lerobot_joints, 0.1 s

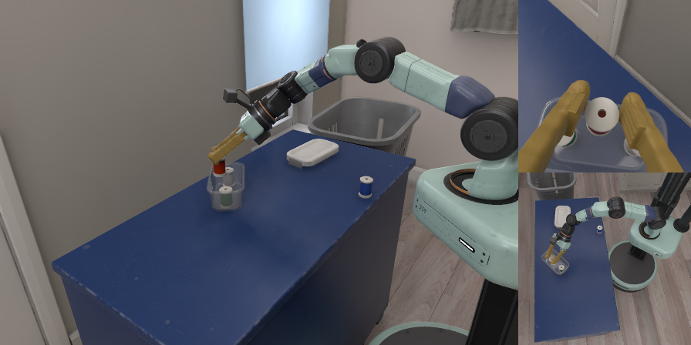R joints 56 60 61 -116 -38 -82, 445 -360 116, 75 -15 -64, -29 -95 -13, 29. Torso joints 497. Camera 579 486 502, -23 -86 -46, -96 27 -3
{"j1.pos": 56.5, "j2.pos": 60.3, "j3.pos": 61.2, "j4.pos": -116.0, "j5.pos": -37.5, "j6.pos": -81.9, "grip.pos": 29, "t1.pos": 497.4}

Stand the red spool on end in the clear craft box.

{"j1.pos": 56.4, "j2.pos": 62.7, "j3.pos": 60.2, "j4.pos": -114.0, "j5.pos": -36.7, "j6.pos": -84.3, "grip.pos": 27, "t1.pos": 497.4}
